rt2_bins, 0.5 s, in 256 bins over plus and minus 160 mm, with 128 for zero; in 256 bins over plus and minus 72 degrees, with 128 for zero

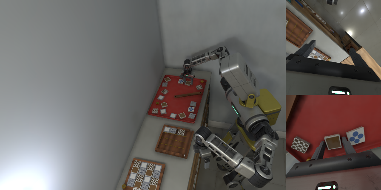R 200 -631 17, 0 0 -100, 74 -68 0, 55. L 402 221 298, 0 0 -100, 0 100 0, 110. Base. Camera 649 830 1466, -2 -71 -71, -97 19 -16

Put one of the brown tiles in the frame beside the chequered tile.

0 128 128 128 128 128 128 174 128 128 128 128 128 128 0 128 128 128
